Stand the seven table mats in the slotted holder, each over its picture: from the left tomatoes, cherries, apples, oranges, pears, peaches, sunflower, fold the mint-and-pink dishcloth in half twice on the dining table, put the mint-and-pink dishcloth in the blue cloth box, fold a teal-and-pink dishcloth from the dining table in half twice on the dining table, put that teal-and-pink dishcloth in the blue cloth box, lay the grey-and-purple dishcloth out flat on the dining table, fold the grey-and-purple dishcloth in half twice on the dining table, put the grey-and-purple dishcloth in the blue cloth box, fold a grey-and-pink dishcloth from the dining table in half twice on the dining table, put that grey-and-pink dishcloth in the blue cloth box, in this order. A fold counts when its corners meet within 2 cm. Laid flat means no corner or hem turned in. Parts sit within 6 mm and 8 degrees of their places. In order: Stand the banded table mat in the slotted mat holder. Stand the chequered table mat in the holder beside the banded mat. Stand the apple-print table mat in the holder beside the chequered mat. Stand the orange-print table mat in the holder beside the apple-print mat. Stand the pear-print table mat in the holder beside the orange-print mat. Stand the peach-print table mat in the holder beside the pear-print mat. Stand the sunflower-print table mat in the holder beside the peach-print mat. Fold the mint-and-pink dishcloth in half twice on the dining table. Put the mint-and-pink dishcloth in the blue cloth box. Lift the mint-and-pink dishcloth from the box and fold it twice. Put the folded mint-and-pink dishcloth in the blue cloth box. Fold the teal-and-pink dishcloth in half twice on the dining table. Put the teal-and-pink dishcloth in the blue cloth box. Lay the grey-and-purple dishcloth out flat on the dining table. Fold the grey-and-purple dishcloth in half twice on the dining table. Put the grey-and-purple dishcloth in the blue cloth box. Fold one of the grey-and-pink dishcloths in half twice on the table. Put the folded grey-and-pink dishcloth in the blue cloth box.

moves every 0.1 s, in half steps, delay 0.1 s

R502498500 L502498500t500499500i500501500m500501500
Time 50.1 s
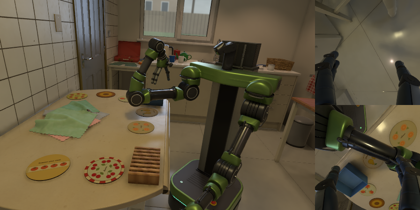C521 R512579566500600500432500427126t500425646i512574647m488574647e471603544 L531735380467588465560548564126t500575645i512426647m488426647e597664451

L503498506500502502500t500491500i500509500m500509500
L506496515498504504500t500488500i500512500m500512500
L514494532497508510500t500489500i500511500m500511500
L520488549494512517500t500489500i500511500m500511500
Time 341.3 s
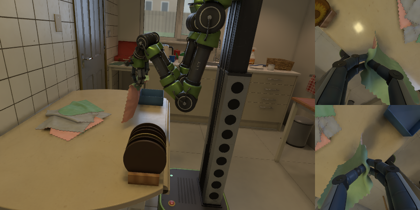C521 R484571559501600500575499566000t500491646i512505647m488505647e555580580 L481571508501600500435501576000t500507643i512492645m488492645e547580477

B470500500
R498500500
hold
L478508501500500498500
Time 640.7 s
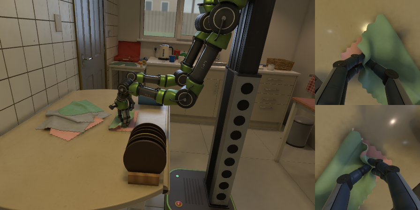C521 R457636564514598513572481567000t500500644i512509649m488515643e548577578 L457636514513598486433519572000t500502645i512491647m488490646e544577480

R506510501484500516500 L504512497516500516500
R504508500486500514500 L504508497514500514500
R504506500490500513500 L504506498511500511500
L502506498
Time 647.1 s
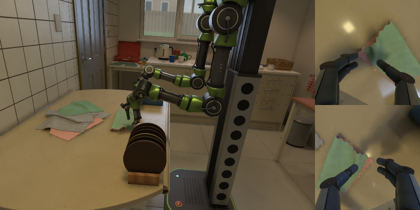C521 R470624574488599490575516565041t500470646i512528647m488529647e576581582 L469624505491599512436485575041t500529645i512471646m488471646e569581471

R496508485492520513500t500505500i500495500m500495500 L460500580510524503500i500504500m500504500
R494508483492522513500t500505500i500495500m500495500 L460500582510526503500t500496500i500504500m500504500
R494508485492522513500t500505500i500495500m500495500 L460500582509526505500t500496500i500504500m500504500
R494508483492522513500t500505500i500495500m500495500 L460500582509526505500t500496500i500504500m500504500
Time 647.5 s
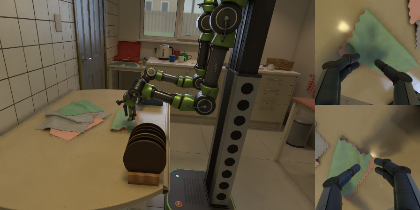C521 R469626571478597487581525553027t500477646i512521647m488522647e581581581 L461625520491598518450480584029t500523645i512476646m488476646e558580474

R494508483492522513500t500505500i500495500m500495500 L460500582510526503500t500496500i500504500m500504500
R496510483492520513500t500505500i500495500m500495500 L460500582510526503500t500496500i500504500m500504500
R496512485492520513500t500505500i500495500m500495500 L460500582510526503500t500496500i500504500m500504500
R497514490493516509500t500505500i500495500m500495500 L460500582509526505500t500496500i500504500m500504500
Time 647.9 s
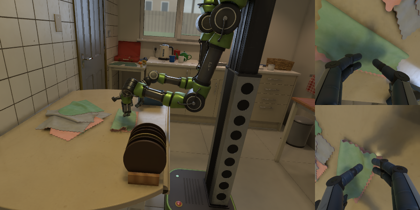C521 R467627568471595486584532543017t500482646i512516647m488517647e586581581 L455625533493597524462475589021t500519645i512480646m488480646e547578479

R499516492495512507500t500505500i500495500m500495500 L460500582509526505500t500496500i500504500m500504500
R499516494t500505500i500494500m500495500 L460500582509526505500t500496500i500504500m500504500
R500516496t500505500i500494500m500495500 L460500582510526503500t500496500i500504500m500504500
R500516498500502502500t500505500i500494500m500495500 L460500582510526503500t500496500i500504500m500504500
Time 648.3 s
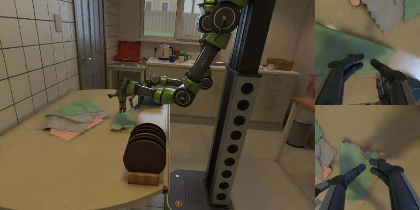C521 R467630567466593486586537536005t500488646i512510647m488511647e587580582 L448625547495595530477470592012t500514645i512485646m488485646e534573485

R500516500t500505500i500495500m500495500 L458500580510526503500t500496500i500504500m500504500
R502516500t500502500i500499500m500497500 L463504576509524505500t500496500i500504500m500504500
R502514500t500506497i500495498m500495498 L468510567507520505500t500496500i500504500m500504500
R502512498t500513493i500488495m500489495 L478520546506514503500t500496500i500504500m500504500
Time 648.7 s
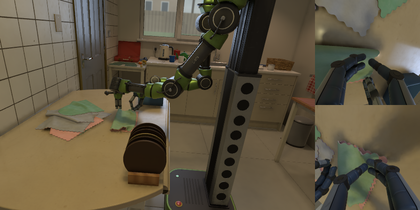C521 R466633567465593486586537535000t500494645i512505647m488506647e587580582 L440626563498593536493464593002t500509645i512490646m488490646e521565492

R502510498t500520489i500483492m500484492 L489528527t500496500i500504500m500504500
R502508498t500517490m500486493 L497534510502504500500i500504500m500504500
R502506498t500510495i500491495m500492496 L500534502i500501500m500501500
R502506498t500502499i500497498m500498499 L502530498t500492496i500506497m500506497
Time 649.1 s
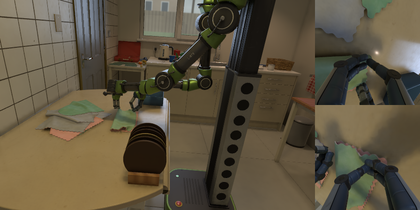C521 R467635567465593486586537535000t500498643i512502646m488503645e587580582 L438631566499593537496463593000t500505645i512493646m488493646e515560496

R502506498t500498501i500501500m500502501 L500522498t500484491i500512494m500512494
R502506500t500498501 L502516498t500479487i500517492m500517492
R500506500t500503499i500497499m500498499 L502514498
R500504500t500511494i500490495m500491495 L502512498i500514493m500514493
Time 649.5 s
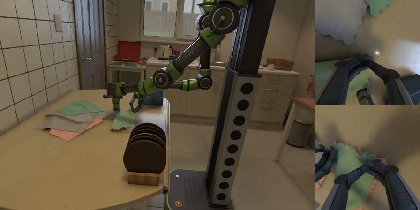C521 R467636567465593486586537535000t500496644i512504646m488505646e587580582 L438636566499593537497463593000t500500643i512497645m488497645e513558496

R500504498t500519489i500484492m500485492 L502510498t500483490
R502502498i500484491m500485492 L502508498
R502502498m500486493
Ri500485492 L502502498
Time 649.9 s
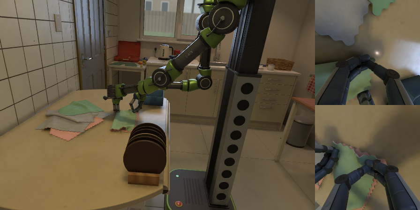C521 R466637567465593486586537535000t500500642i512502645m488502645e587580582 L438638566499593537497463593000t500500643i512497645m488497645e512557497

hold
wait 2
R504498500
R508498501
R512500501
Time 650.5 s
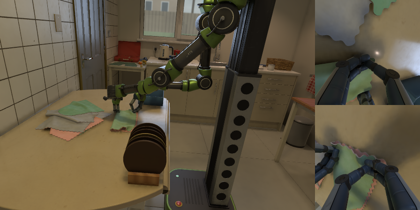C521 R467637567465593486586537535000t500500642i512501645m488502645e587580582 L438638566499593537497463593000t500500643i512497645m488497645e511557497

R514500500
R516500500
R518498500
R518498502
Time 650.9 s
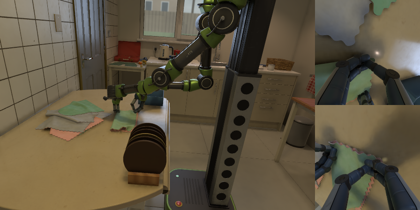C521 R470637567465593486586537535000t500500642i512501645m488502645e590580582 L438638566499593537497463593000t500500643i512497645m488497645e511557497

R518498502
R516498502
R512500501t500513492i500487493m500488494
Rt500507496i500493496m500494497
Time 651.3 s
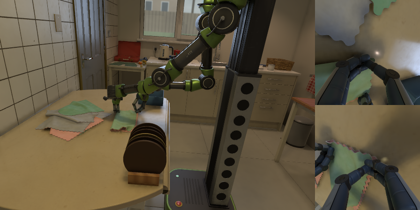C521 R472637568465593486586537535000t500499642i512501645m488502645e592580582 L438638566499593537497463593000t500500643i512497645m488497645e511557497

Rt500501499i500498499m500499499
R502498498t500508496i500492497m500493497
Rt500516490i500485492m500486493
hold
Rt500516491i500485492
hold
L502498500
R502496500 L502494500
R500494500t500512493i500488494m500489495 L500486502
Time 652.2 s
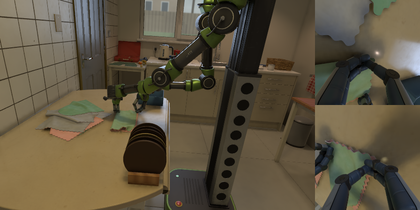C521 R472637568465593486586537535000t500500642i512501645m488502645e592580582 L438637566499593537497463593000t500500643i512497645m488497645e512557497

R500490500t500506496i500493496m500494497 L498478504
R498486500t500500499i500498499m500499500 L493470505
R496484500t500495502i500502501m500503501 L485476504
R494484499 L477484505
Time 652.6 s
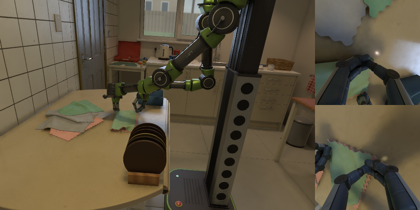C521 R472635568465593486586537535000t500497642i512502646m488503645e592580582 L437634567499593537497463593000t500500643i512497645m488497645e512557497

R490488499t500497501 L473496503
R486492498i500501500 L477504503
R486496498 L488510501
R486498498 L500512500
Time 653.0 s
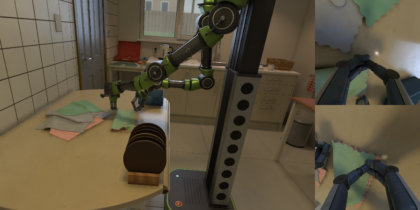C521 R469634568465593486586537535000t500496643i512503646m488505646e590580582 L433635568499593537497463593000t500500643i512497645m488497645e504548500

R486500498 L508512497
R488502499 L512508497t500488494i500510496m500509496
R492504497 L514506498t500495497i500504498m500504498
R496506498i500502500 L516506498t500501500i500499500m500499500
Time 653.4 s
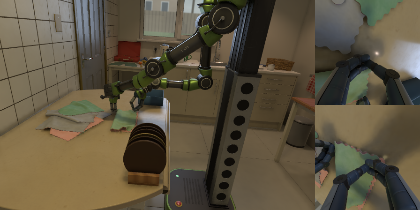C521 R467634568465593486586537535000t500496643i512503646m488505646e588580582 L434637568499593537497463593000t500501643i512496645m488496645e503548501

R498506498 L516504498t500498499i500501499m500501499
R500508500t500498501 L517504496t500489494i500509496m500509496
R500508500i500501501 L514504498t500481488i500515492m500515492
R502508500 L514504498t500482489i500516492m500515492
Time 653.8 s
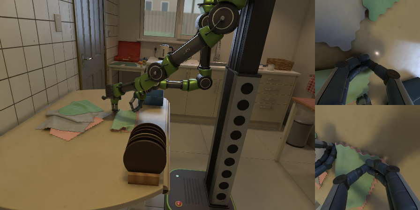C521 R467636568465593486586537535000t500495643i512504646m488505646e587580582 L436638568499593537497463593000t500500642i512496645m488496645e507552499

R502506498m500499500 L512504497
R502506498t500503499i500497499m500497499 L510502497i500514493m500514493
R502506498t500511494i500490495m500490496
R500506498t500519489i500484491m500485492
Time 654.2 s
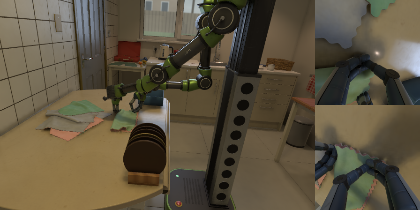C521 R467637568465593486586537535000t500496643i512503646m488504646e587580582 L437639568499593537497463593000t500499642i512497645m488498644e509554499

R500506500
Rt500516491
R502502500i500486493m500487493
hold
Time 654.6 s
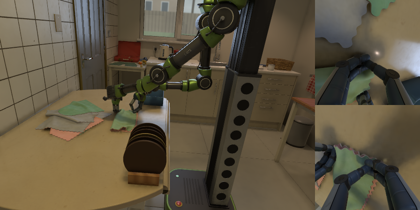C521 R467638568465593486586537535000t500500642i512501645m488502645e587580582 L437639567499593537497463593000t500499642i512497645m488498644e509554499

Rt500515492i500485493
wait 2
R502500498
R504500498
R508500499
R510500499
R512500499
R512500499
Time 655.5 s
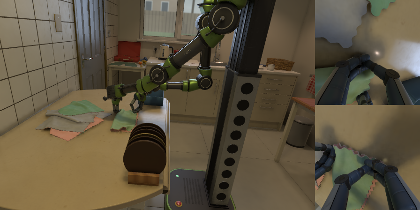C521 R468638568465593486586537535000t500500642i512501645m488502645e588580582 L437639568499593537497463593000t500499642i512497645m488498644e509554499

R512500499
R512500499
R512500499
R512500499
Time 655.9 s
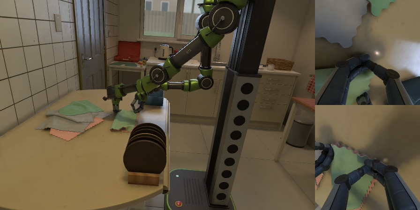C521 R469638568465593486586537535000t500500642i512501645m488502645e590580582 L437639567499593537497463593000t500499642i512497645m488498644e509554499

hold
R508500499
hold
hold
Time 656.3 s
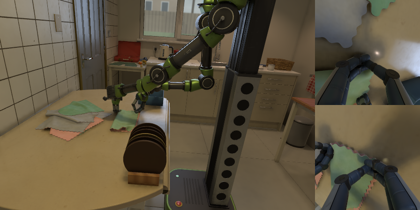C521 R471638568465593486586537535000t500500642i512501645m488502645e591580582 L437639568499593537497463593000t500499642i512497645m488498644e509554499

hold
R502498500 L502494498
R502496500 L502486496
R502490500 L502474496
R502486500 L503462494
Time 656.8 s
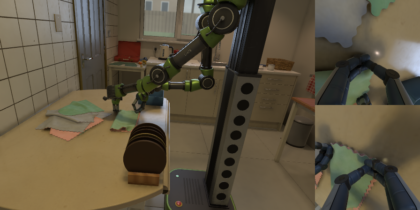C521 R471638568465593486586537535000t500500642i512501645m488502645e591580582 L437638567499593537497463593000t500499642i512497645m488497644e510556498

R502482500i500486492 L505456489500498500500
R502480500 L507452479500494500500
R500478500 L516458454500486500500
R500478500 L527464427498478500500
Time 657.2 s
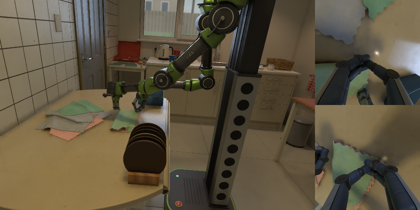C521 R471635568465593486586537535000t500500642i512501645m488502645e592580581 L438631565498593537495463593000t500499642i512497645m488497645e517562494

R500478500500498500500t500513493i500488493m500489494 L537472408498470500500t500489495i500510496m500509496
R500480498500496500500t500507496i500493496m500494497 L540476400498468500500t500496498i500504498m500504498
R498478498500492500500t500501500i500498499m500499500 L541480398498466500500t500502501i500499501m500499501
R495476493500486500500t500496502i500502501m500503501 L539482398498466500500t500503501i500498501m500498501
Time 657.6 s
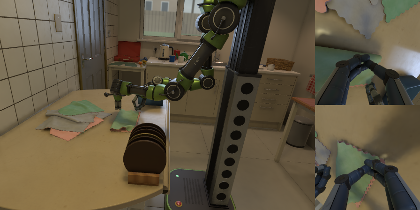C521 R471632568466593485585537536000t500499642i512502646m488503645e591580581 L443626550492593535479464591000t500500643i512496645m488496645e534574484

R491476491500476498500 L538482400498466500500
R488478486502468498500t500497501 L538482400498466500500t500502500i500499500m500499500
R486478484502462498500 L542486402498466500500m500499500
R484480480502460498500 L546490407498466500500
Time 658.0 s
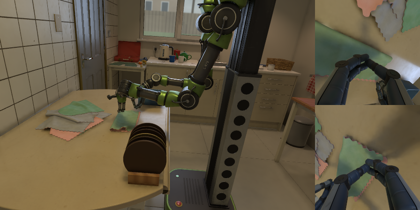C521 R469628567469593481580536548000t500497643i512504646m488505646e586581581 L449623532486594532461465585000t500503643i512495646m488495646e550579476

R485480478500458498500 L548498417498466500500
R483482474500458498500 L549502427498466500500
R482486470500458498500 L552508436498468500500
R478488463500458498500m500499500 L554510440498468500500
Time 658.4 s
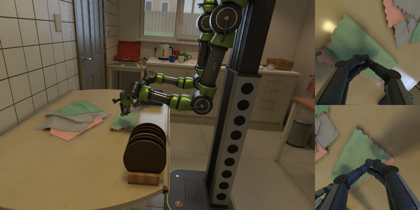C521 R466625562476594475564535569000t500496643i512504646m488505646e577581582 L458623517479594527443465574000t500503643i512495646m488495646e565581472

R474492450500460498500 L555514442500468500500
R471494440500460498500 L557514444500468500500
R468496430500460500500 L557514444500470500500
R467496425500458500500 L553512448500472500500
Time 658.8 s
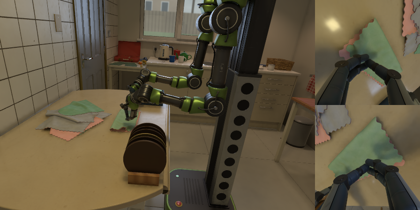C521 R462624554483594471548534581000t500496643i512504646m488505646e565580582 L466625508475594524431466564000t500503643i512495646m488495646e580580470

R465496421500458500500 L541510459500476500500
R465498421500458500500 L530508471500484502500
R467498423500460500500m500499500 L516504484498490502500
R469498428498462500500
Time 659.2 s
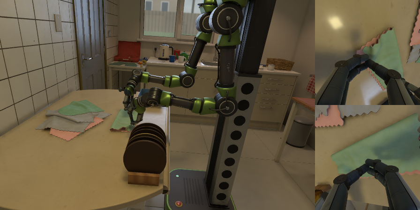C521 R456624541491594467526534590000t500496643i512504646m488505646e550577580 L473626501472594520424465554000t500503643i512495646m488495646e588579469

R475498443498470500500
R483498460498478500500
R492498479
L504498500
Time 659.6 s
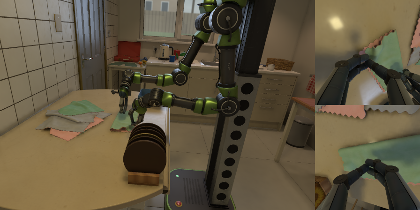C521 R451624531497594466511534593000t500496643i512504646m488505646e540574577 L473627501471594519423465554000t500503643i512495646m488495646e589579469

hold
hold
hold
hold
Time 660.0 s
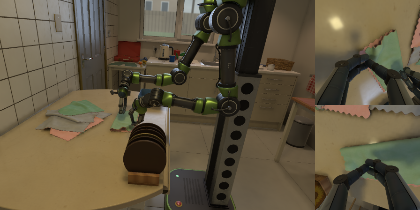C521 R451624530497594466510535593000t500496643i512504646m488505646e540574577 L473627501471594519423465554000t500503643i512495646m488495646e589579469

hold
hold
R502498502
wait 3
R501502492 L500502502
R498504480500498500500 L500504504
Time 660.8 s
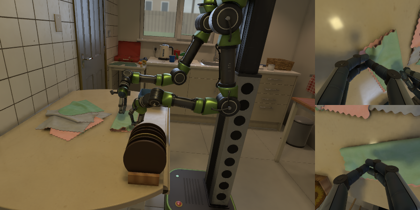C521 R451624530497594466510535593000t500496643i512504646m488505646e540574577 L473627501471594519423465554000t500503643i512495646m488495646e589579469

R497508461500496500500 L497508508
R495510445 L495512511
R494512435500494500500 L492514513
R494512431 L490514513
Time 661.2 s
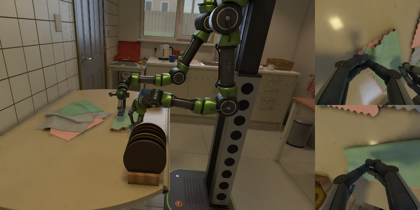C521 R450626522498594466508534594000t500496643i512504646m488505646e537572574 L472629502471594519423466554000t500503643i512495646m488495646e587579469

R494512431500494502500 L490514513
R494514431500494502500 L492514513
R494516435 L495514511
R495518443500496500500 L495514507
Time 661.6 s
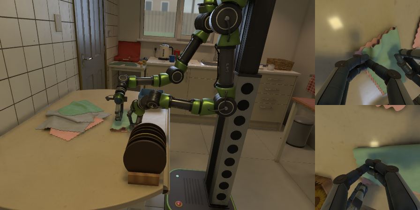C521 R448628510499594466504534594000t500496643i512504646m488505646e532569569 L471631504471594519423466554000t500503643i512495646m488495646e585580468

R499520460 L495512505
R499520476 L496512503
R501524488 L498512504
R501524494 L498510504
